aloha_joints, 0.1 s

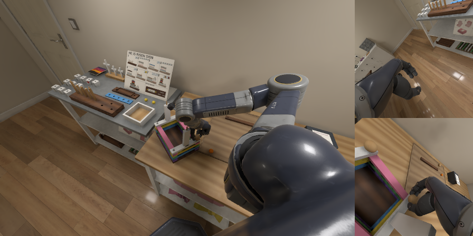R joints 65 91 -107 115 66 -98 128, 364 -341 120, -15 11 -98, 17 -98 -14, 22, tips 15 29 124, 24 65 126, 7 68 125, -10 40 64, -22 39 58. L joints 87 56 -49 118 58 -102 12, 386 410 251, 0 0 -100, -99 -17 0, 32, tips 15 -23 124, 23 -70 125, 7 -70 125, -10 -40 66, -22 -39 59. Torso joints 609. Base. Head -34 46. Camera 99 -46 651, 57 -39 -72, -56 -83 0
[1.520, 0.979, -0.858, 2.055, 1.011, -1.776, 0.216, 0.33, 0.015, -0.023, 0.124, 0.023, -0.070, 0.125, 0.007, -0.070, 0.125, -0.010, -0.040, 0.066, -0.022, -0.039, 0.059, 1.141, 1.590, -1.867, 2.000, 1.147, -1.708, 2.242, 0.23, 0.015, 0.029, 0.124, 0.024, 0.065, 0.126, 0.007, 0.068, 0.125, -0.010, 0.040, 0.064, -0.022, 0.039, 0.058, 0.609, 0.000, 0.000, 0.000, -0.600, 0.804]

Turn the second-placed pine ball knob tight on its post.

[1.521, 0.978, -0.858, 2.055, 1.011, -1.776, 0.215, 0.34, 0.015, -0.023, 0.124, 0.023, -0.070, 0.125, 0.006, -0.071, 0.125, -0.010, -0.040, 0.066, -0.021, -0.039, 0.058, 1.138, 1.589, -1.864, 1.998, 1.152, -1.714, 2.250, 0.07, 0.016, 0.043, 0.120, 0.023, 0.056, 0.123, 0.006, 0.057, 0.122, -0.010, 0.040, 0.061, -0.021, 0.039, 0.057, 0.609, 0.000, 0.000, 0.000, -0.599, 0.804]
